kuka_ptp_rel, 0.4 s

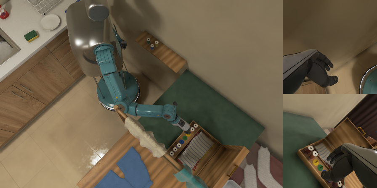R joints 6 50 27 83 25 -69 26, 410 -692 934, 2 -9 -100, 66 -75 9, 37, tips 15 20 124, 21 73 126, 4 73 126. L joints 2 33 -66 64 -11 -39 118, 163 293 512, -26 -21 -94, -72 -60 34, 30, tips 15 -24 124, 21 -69 125, 4 -69 125. Torso joints 347. Base. Camera 161 -876 2226, 4 35 -94, 97 -25 -6

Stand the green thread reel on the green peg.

R: PTP_REL {A1 0.71, A2 -1.92, A3 -4.13, A4 10.75, A5 0.40, A6 -4.62, A7 0.91}
L: GRIP(29.9)
